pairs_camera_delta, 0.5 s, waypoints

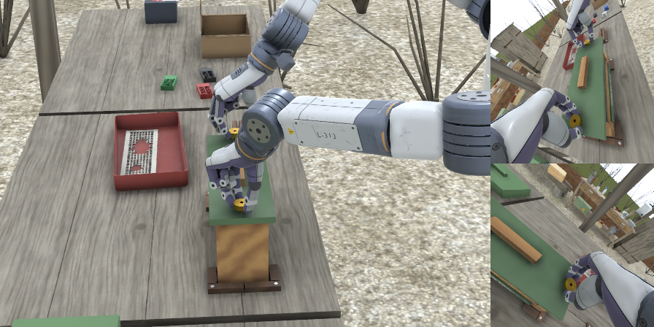R -20 -67 1642, 1 89 45, -99 8 -13, 19, tips 13 29 124, 23 63 125, 5 64 125, -10 43 56, -22 42 51. L -8 64 1383, 1 89 46, 59 36 -72, 19, tips 16 -28 124, 24 -62 125, 6 -61 125, -10 -43 56, -22 -42 51. Base. Camera 850, -1 -89 -45

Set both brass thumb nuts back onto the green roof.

R: position x=-2 y=-1 z=+0 rotation rx=+1.0 ry=+51.1 rz=+25.8 grip=-14 thumb thumb_x=+6 thumb_y=+19 thumb_z=-6 index index_x=-1 index_y=-8 index_z=-3 middle middle_x=+0 middle_y=-7 middle_z=-3 ring ring_x=+0 ring_y=+0 ring_z=+0 little little_x=+1 little_y=-1 little_z=+1 | L: position x=+1 y=-1 z=+0 rotation rx=+0.7 ry=+50.8 rz=+25.9 grip=-15 thumb thumb_x=+0 thumb_y=-21 thumb_z=-7 index index_x=-2 index_y=+11 index_z=-3 middle middle_x=+0 middle_y=+7 middle_z=-3 ring ring_x=+0 ring_y=+0 ring_z=+0 little little_x=+0 little_y=+0 little_z=+0 | base forward=+0 left=-1 turn_left=+0.0
